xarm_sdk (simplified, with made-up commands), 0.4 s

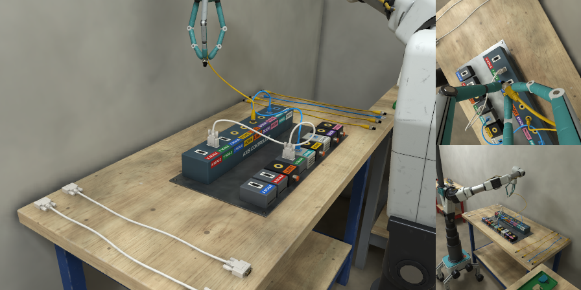R 633 -260 316, -13 22 -97, 49 -83 -25, 17, tips 0 -19 199, 12 6 201, -11 6 202. Base. Camera -22 609 532, 53 -74 -41, -82 -58 0
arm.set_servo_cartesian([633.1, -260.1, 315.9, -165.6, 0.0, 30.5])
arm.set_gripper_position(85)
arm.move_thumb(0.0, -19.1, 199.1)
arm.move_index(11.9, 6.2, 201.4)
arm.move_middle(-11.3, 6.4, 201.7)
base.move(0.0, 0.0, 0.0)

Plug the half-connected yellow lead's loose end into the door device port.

arm.set_servo_cartesian([545.7, -363.5, 306.6, -176.9, 0.2, 45.1])
arm.set_gripper_position(11)
arm.move_thumb(0.0, -19.2, 199.1)
arm.move_index(2.9, 5.6, 199.0)
arm.move_middle(-2.3, 5.5, 199.3)
base.move(-0.1, 0.1, 0.0)
